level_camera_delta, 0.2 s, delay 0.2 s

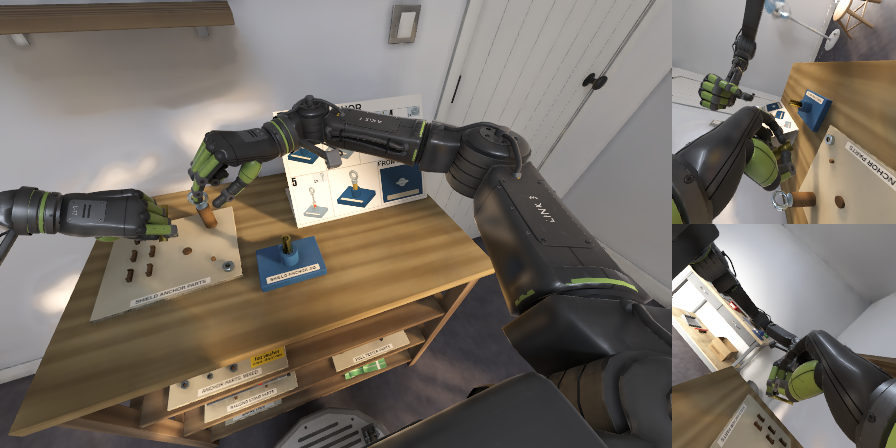R -202 250 305, -62 69 -37, -46 -70 -54, 9, tips 15 30 125, 15 63 125, 7 44 74, -10 40 66, -21 39 60. L -315 340 309, 19 83 52, -97 22 1, 5, tips 18 -32 107, 19 -58 109, 7 -45 63, -10 -43 56, -22 -42 51. Base. Camera 498, 0 71 70, 100 0 0

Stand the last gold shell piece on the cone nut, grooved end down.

R458521505504486525501t500500500i500500500m500500500r500500500l500500500 L525485466521545528495t500497498i500508496m500501500r500500500l501500500 B500500500
